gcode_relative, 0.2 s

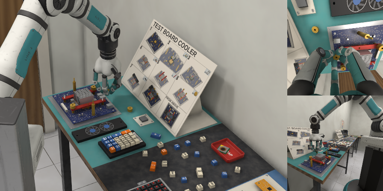R 586 -262 74, 0 0 -100, 48 88 0, 15, tips 0 -13 145, 15 -6 146, 10 15 147, -11 11 145, -12 -4 145. Base. Camera -953 -409 1085, 83 1 -56, 3 -100 4

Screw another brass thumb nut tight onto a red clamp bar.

G91 G1 X-4.9 Y11.6 Z1.2 A0.0 B0.0 C22.3 S0.6
M100 (thumb) 0.0 -0.7 1.7
M100 (ring) 1.1 1.1 1.0
M100 (little) 0.0 0.1 0.9
